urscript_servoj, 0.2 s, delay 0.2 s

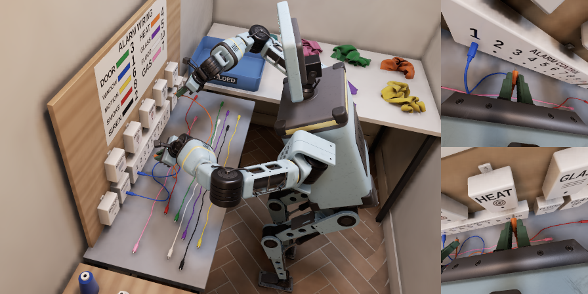R joints 143 24 -102 95 -109 73 -104, 639 -82 1027, 64 0 -77, -1 -100 0, 11. L joints -45 135 64 106 58 -40 86, 640 185 896, 65 -26 -72, -1 -94 34, 11. Torso joints 355. Base. Camera 248 1186 1975, 11 -72 -69, -97 -22 9
servoj([2.4936, 0.4108, -1.7786, 1.6631, -1.8963, 1.2821, -1.8068]) # right
rq_move(228) # right
servoj([-0.7806, 2.3502, 1.1110, 1.8439, 1.0052, -0.7000, 1.5079]) # left
rq_move(229) # left
set_torso([0.355])
set_base([0.000, 0.000, 0.0000])

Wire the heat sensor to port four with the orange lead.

servoj([2.4468, 0.3247, -1.7861, 1.5401, -1.9164, 1.2492, -1.8280]) # right
rq_move(255) # right
servoj([-0.8421, 2.4588, 1.1202, 1.7477, 0.9603, -0.6842, 1.5660]) # left
rq_move(254) # left
set_base([0.000, 0.000, -0.0003])
